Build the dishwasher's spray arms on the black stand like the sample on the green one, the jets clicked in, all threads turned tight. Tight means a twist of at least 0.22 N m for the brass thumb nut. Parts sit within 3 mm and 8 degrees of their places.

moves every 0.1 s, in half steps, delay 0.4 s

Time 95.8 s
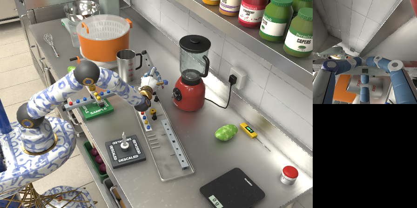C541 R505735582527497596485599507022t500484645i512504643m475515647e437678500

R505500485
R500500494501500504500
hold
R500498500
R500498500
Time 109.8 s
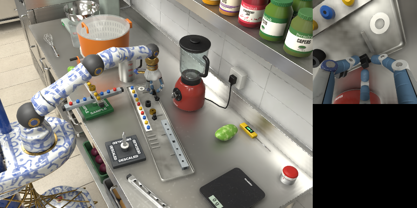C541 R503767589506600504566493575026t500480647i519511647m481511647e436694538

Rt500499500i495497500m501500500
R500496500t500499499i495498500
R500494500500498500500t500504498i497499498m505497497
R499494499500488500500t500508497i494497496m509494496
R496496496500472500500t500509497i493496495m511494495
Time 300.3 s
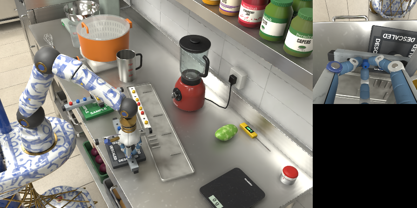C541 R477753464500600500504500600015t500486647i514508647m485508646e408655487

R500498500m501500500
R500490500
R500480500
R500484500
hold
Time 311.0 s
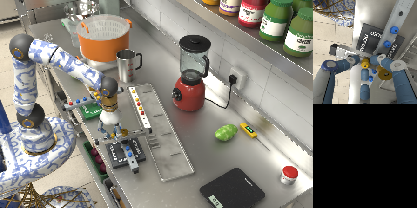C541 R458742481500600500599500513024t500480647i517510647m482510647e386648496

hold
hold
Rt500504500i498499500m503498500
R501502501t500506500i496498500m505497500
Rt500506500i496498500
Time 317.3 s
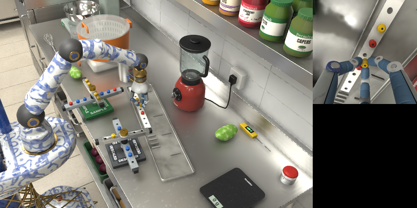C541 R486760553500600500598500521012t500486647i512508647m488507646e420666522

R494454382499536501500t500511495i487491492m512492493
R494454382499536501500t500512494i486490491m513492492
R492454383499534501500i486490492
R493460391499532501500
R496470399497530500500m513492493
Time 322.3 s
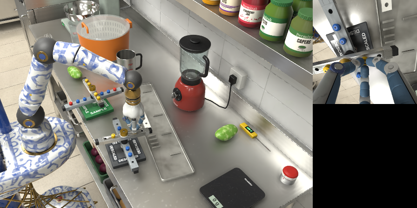C541 R481739487501600500589499454005t500490648i509505648m490506647e404653500

hold
R500506500
R500510500
R500516500
R500520500501500501500
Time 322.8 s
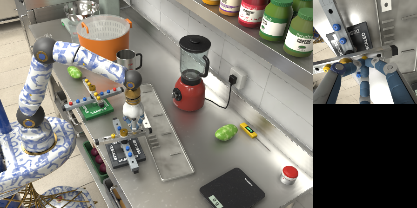C541 R481739487501600499589499454000t500493646i507504646m493504646e404653500

R499522499
R500528500
R500532500
R501500499
hold
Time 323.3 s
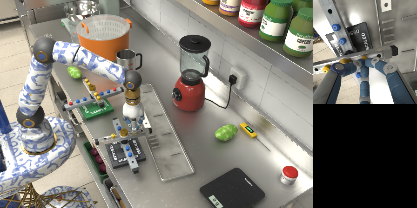C541 R481739487501600500589499454000t500493646i507504646m492504645e404653500

R501502499500500500500
hold
hold
hold
R498482507500498500500t500502499i495496497m504497498
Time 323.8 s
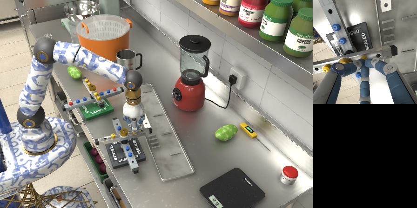C541 R481739487501600500589500454000t500494646i506504646m493504645e404653500

R499464520500496500500t500494500i503501499m497501500
R498466555500488500500t500486501i511506501m489506501
R498488588499480501500t500484501i514508501m487508501
R498516612499474501500i512507501
R499536622501470501500t500494500
R499546625503470500500
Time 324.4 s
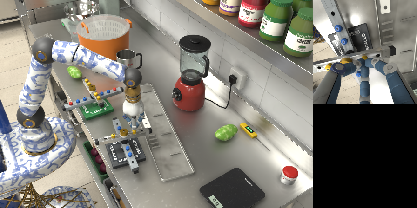C541 R481736489501600500589499455000t500492646i507504646m493504646e403652500

R497548623501470499500
R497548623500472500500m499500500
R497548623501472501500
R497550623503470500500
R496548622501470499500
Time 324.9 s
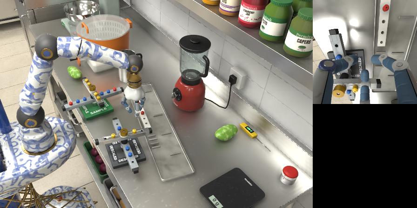C541 R481740516500600500597500477031t500476647i520512647m480512647e404654507

R495548612501474499500
R499548600501476499500
R500544584503480500500
R499538568503484500500
R499530549501488499500
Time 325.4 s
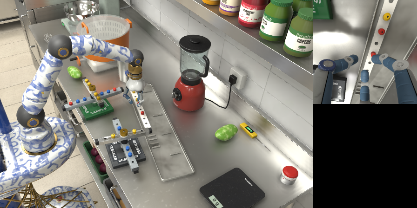C541 R481752548500600499600500503031t500476647i521512647m479512647e413660518

R498520534501492499500
R499510517
R500502506500498500500
hold
hold
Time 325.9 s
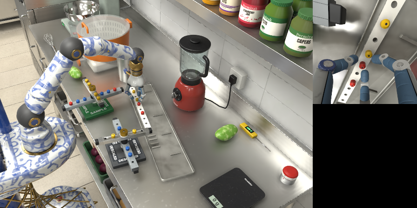C541 R481763569500600500598500520031t500476647i521512647m479512647e419668529

R501510499t500503500i498499500m503499500
R501520499t500505500i496497500m504498500
R501522499t500505500m504498500
R501514499t500505500i496497500m504497500
R500506500t500505500i495498500m504497500
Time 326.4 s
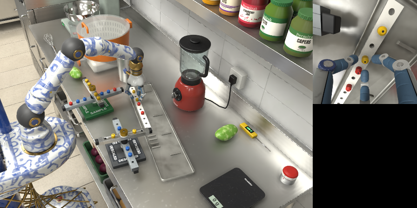C541 R481764571500600500598500522031t500476647i521512647m479512647e420669530

Rt500505500i495498500m504497500
Rt500505500i495498500m505498500
Rt500501500i495497500m505498500
Rt500501499i499499499m502499499
R501500499t500505497i494496496m506496496
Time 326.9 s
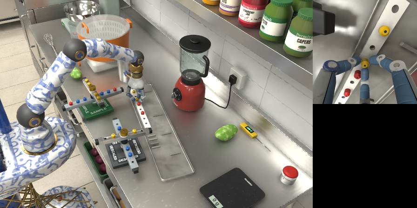C541 R481768571500600500598500522019t500483647i516509647m484509647e421671531

R500492500t500510495i489493493m511494493
R500480500t500512495i486492492m514492492
R499462499m513493493
R498450491t500511495
R489448461
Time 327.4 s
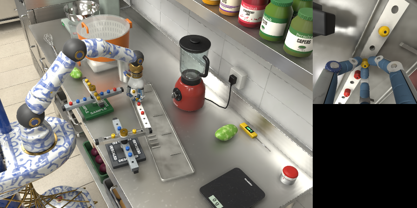C541 R481768571500600500598500522014t500485647i513508647m487507647e421671531

R479454425500502500500
R470458398500504500500
R464460385
R463462380500504503500
R463462378
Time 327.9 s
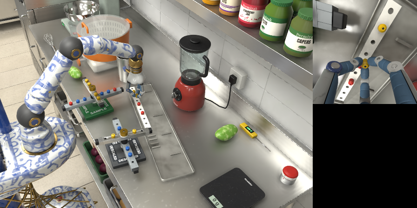C541 R480759568500600500598500522011t500487646i512508646m488507646e417666527

R463462378499504501500
R462462376
R462462376499504501500
R464462376
R464462376499504501500
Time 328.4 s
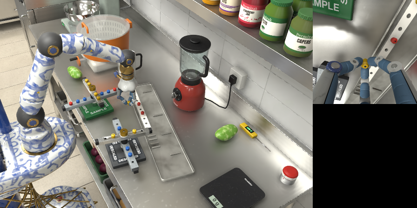C541 R471749539500600501598500519011t500487646i512508646m488507646e402653511

R463464378
R464470385499504501500
R469478393
R475496409497502503500
R479512425497502503500
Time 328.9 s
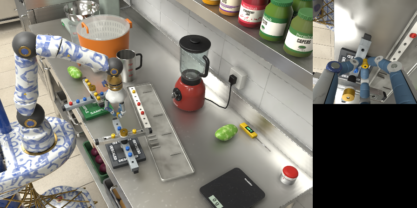C541 R460739508501600501599499516011t500487646i512508646m488507646e385647500

R483516445
R488514463
R494508481
hold
hold
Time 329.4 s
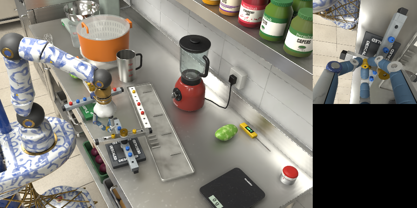C541 R452736483500600501599500514011t500487646i512508646m488507646e377647496

hold
R500502500
R500506500
R500508500
R500510500
R500510500
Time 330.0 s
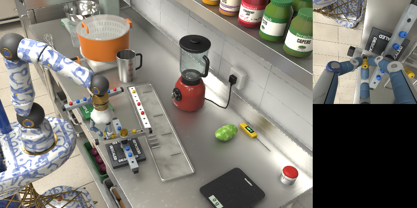C541 R450738478500600500599500513011t500487646i512508646m488507646e377647495

R500510500
R500510500
R500510500
R500508500
hold
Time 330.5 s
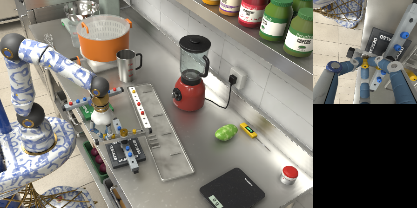C541 R450740478500600500599500513011t500487646i512508646m488507646e378647495

hold
Rt500508496i490493495m509494495
Rt500503499i497498499m503498499
Rt500499500i501500500m499500500
Rt500499500i501501500m499501500
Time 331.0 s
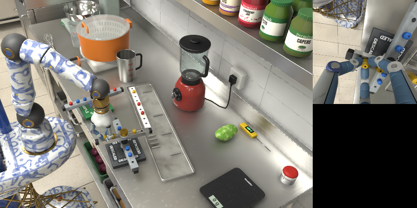C541 R450742478500600500599500513011t500487646i512508646m488507646e379647495

Rt500498500i502501500m499501500
Rt500498500m498501500
Rt500496500i503502500m497502500
hold
Rt500497500i502501500
hold
R500498500
R500488500
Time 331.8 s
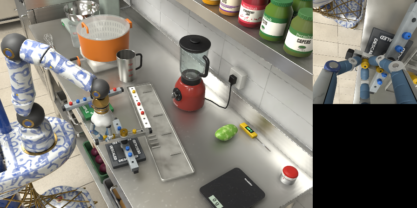C541 R450742478500600500599500513018t500483647i515509647m485509647e379647495

R500480500
R500484500
hold
hold
hold
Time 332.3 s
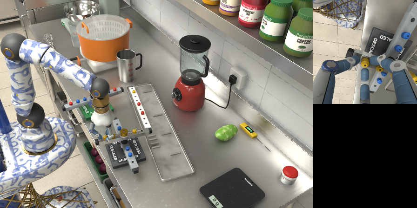C541 R450741478500600500599500513023t500480647i517510647m483510647e379647495

Rt500506500i496497500m504497500
hold
Rt500506500i496497500m504497500
R503502500t500506500i495497500m505498500
R503504500t500506500i495497500m505498500
R500508500t500506500i495497500m505498500
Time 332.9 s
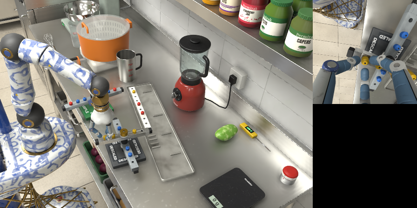C541 R450740478500600500599500513019t500483647i515509647m484509647e378647495

R500510500t500500499m505497500
R500514500t500507496i492495495m508495495
R500518500
R500522500m507496495
R500524500
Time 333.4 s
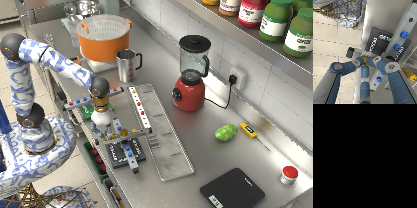C541 R450740478500600500599500513007t500490648i510506648m490506647e378647495

R500528500
R503500500
hold
R503504500500500500500
Rt500508497i493497497m505497498
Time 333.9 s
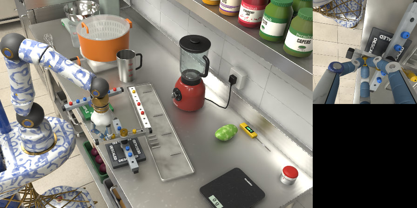C541 R450741478500600500599500513006t500490646i510506646m490506646e379647495

hold
hold
R502482509500502500500t500505498i496498498m504498498
R506464522500506500500t500501499i499499499m501499499
R511462554500514500500t500496501i503501501m498501500
R518478589500524500500t500490501i509505501m492504501
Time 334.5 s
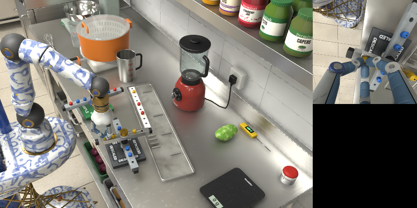C541 R450740478500600500599500513004t500490647i509505646m491505646e378647495

R525498615500532500500t500486500i513507501m487507501
R527514626500534500500t500488500
R527522632501536499500
R526524635501536499500
R528522633503536500500
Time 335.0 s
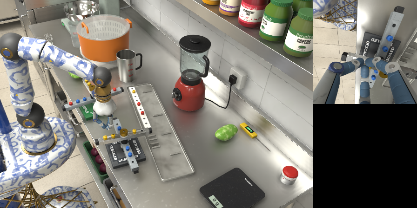C541 R453734488500600500600500503007t500488647i510505646m490506646e377647496

R528522633503536500500
R528524633501536499500
R526524635501536499500
R528524633503536497500
R527524632503534497500
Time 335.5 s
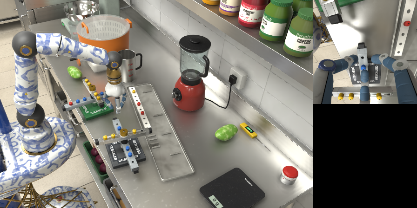C541 R461739521500600499596500472031t500476647i521511646m479512646e388648503

R525528630501534499500
R527536626501534499500
R525554609501530499500
R519566587501524499500
R515568570501520499500
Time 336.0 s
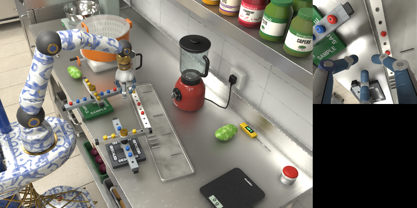C541 R469744556500600499582500443031t500476647i521512646m479512646e403655517

R514560557503516497500
R510544542503512497500
R506530527501508499500
R502514514
R503506506
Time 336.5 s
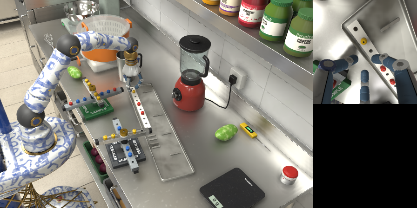C541 R475758582499600499566500424031t500476647i521512646m479512646e415669535

hold
hold
R500510497t500503500i498499500m502499500
R499520496t500506500i496498500m504498500
R500520497
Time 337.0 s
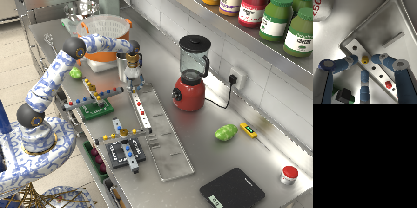C541 R476765589500600500561500420031t500476647i521512646m479512646e418674540

R500514500t500506500i496498500m504498500
R500508500t500506500i496498500m504498500
Rt500505500i496498500m504498500
Rt500505500i496498500m504498500
Rt500505500i496498500m504498500
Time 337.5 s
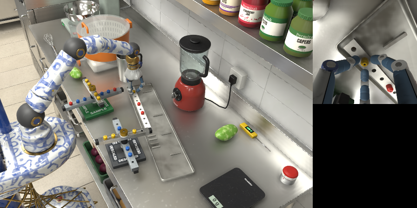C541 R476768588500600500561500420024t500481647i518510646m482510646e419675540

Rt500501500i499500500m501500500
R500500497t500504498i494497497m506496497
R500494497t500508495i489494493m511493493
R501482499t500511494i486492492m514492492
R501462499
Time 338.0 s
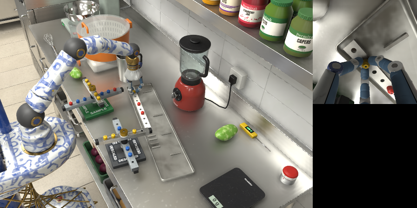C541 R476768588500600500561500421014t500487647i514508647m486508647e419675540

R502448490
R507450459500496500500
R511458423500492500500
R516464392500488500500
R518466379499488501500
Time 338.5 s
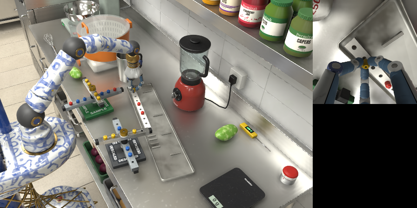C541 R476763588500600500561500421011t500488646i513507646m487507646e418674540

R520468375499488501500
R521468374499486501500
R521468371500486500500
R519468371499488501500
R520468372499488501500
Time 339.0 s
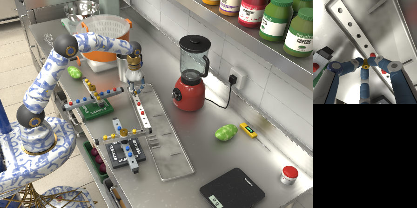C541 R479753564500600500567500426011t500488646i513507646m487507646e414664527

R520468375499488501500
R518468374499488501500
R518470374497488500500
R518474382499488499500
R517480393500488500500
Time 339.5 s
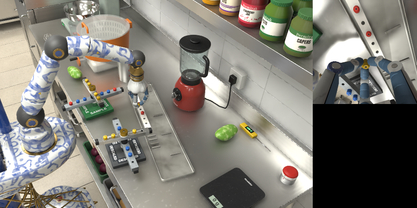C541 R484745531500600501575500434011t500488646i513507646m487507646e410657512

R514488407499490501500
R513496421499492501500
R509500441
R507502459499496499500
R503502479
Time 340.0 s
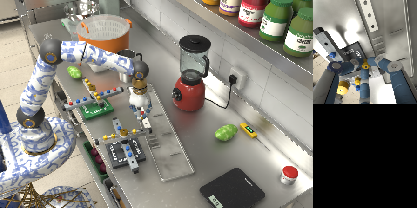C541 R487738501500600501582500443011t500488646i513507646m487507646e409655502

hold
hold
hold
R500502503497500500500
R497504505495500497500
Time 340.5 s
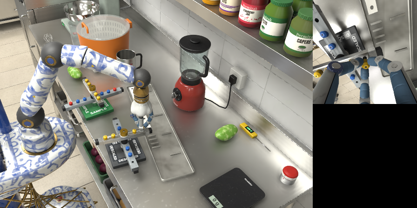C541 R489738489501600500584500446011t500488646i513507646m487507646e411656498

R497508505493500495500
R496510504
R500512500
R500512500
R500510500
Ri488492493m514494492
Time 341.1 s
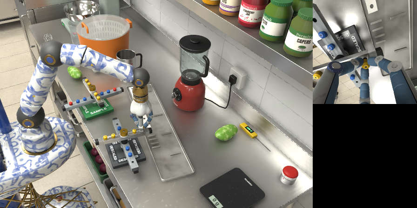C541 R488739490502600497584496446011t500488646i513507646m487507646e410655499

hold
hold
Rt500507497i492495496m509496496
R500500500t500502499i498499499m502499499
Rt500499500i500501500m499500500
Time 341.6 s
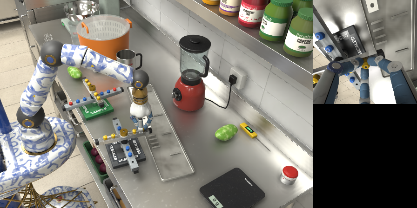C541 R488742490503600496584496446011t500488646i513507646m487507646e410656499

Rt500498500i501501500m499501500
Rt500498500i501501500m498501500
Rt500498500i502501500m498501500
Rt500496500i504502500m497502500
Rt500496500i503502500
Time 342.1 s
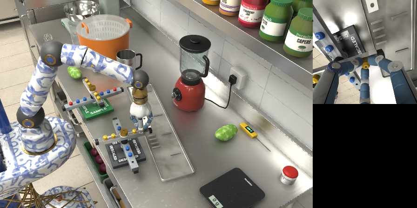C541 R488742490503600496584496446013t500487647i514508646m486508646e410656499

Rt500496500i501501500m499500500
hold
R500496500
R500486500t500499500
R500480500
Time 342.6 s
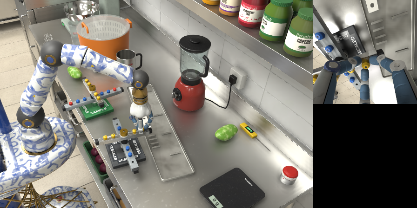C541 R488742490503600497584496446021t500483647i517510646m483510646e410656499

R500486500m500501500
hold
hold
Rt500501500m501500500
R501500499t500505500i496498500m504497500
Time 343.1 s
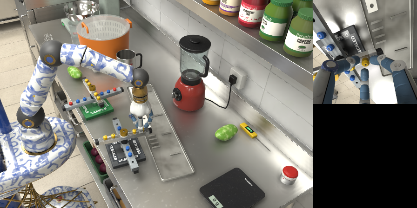C541 R488740490503600497584496446023t500480647i517510646m483509646e409655499

R503500497
Rt500505500i496498500m504497500
R501500499t500505500i496497500m504497500
R500504500t500505500i496497500m504498500
R500508500t500505500i496497500m505498500
R500512500i496498500m505498500
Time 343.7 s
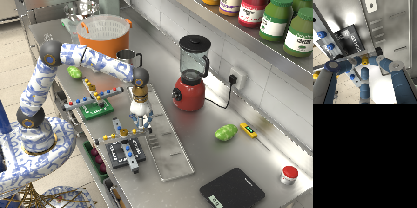C541 R489739490503600497584496446016t500484647i514508646m486508647e410655499

R500514500t500503498i497498498m503498498
R501516499t500505497i493496495m507495495
R501520499
R500524500
R503528500i494496497m507496497
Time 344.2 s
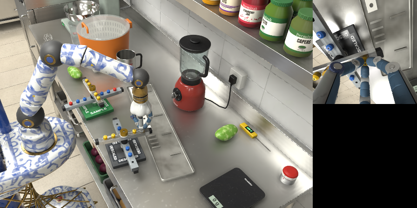C541 R489740490503600496584496446007t500490647i510506647m490506647e410656499

R503530500
R503502500
hold
hold
Rt500506498i495498498m507497497
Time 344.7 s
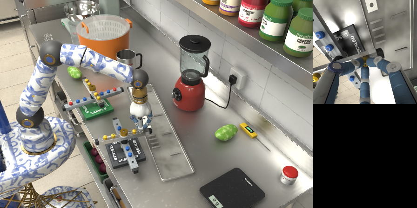C541 R488741490503600496584495446006t500490645i510506645m490506646e410656499

hold
hold
R502484509500502500500t500504498i496498498m505497497
R502464523501506501500t500501499i499499499m501499499
R500466557501512501500t500497500i502501500m499500500
R496488589501520501500t500491501i507504501m493504501
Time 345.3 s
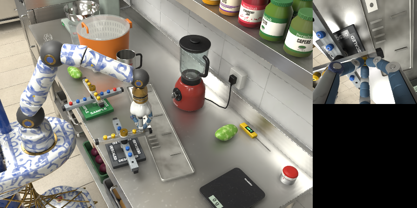C541 R489740490503600496584496446005t500490646i510506646m490506646e410656499

R497526607503524500500t500487501i512507501m489506501
R498556615503526500500t500487501i511506502m489506501
R496572616503526500500
R495574614503526500500
R496570603503524500500
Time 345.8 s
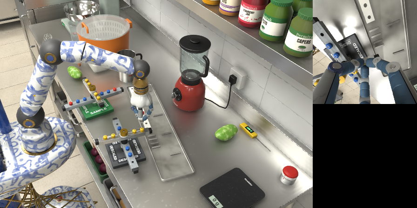C541 R489735500502600497579497439006t500489646i510506645m490506646e409655502

R496566592503520500500
R497560578503516500500
R498552564503514500500
R499540547503510500500
R498528531501508499500
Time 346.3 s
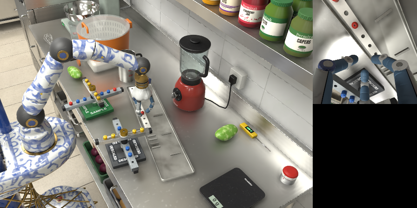C541 R489752529500600498563499423031t500476647i520512647m479511647e415660514

R499512517
hold
hold
hold
hold
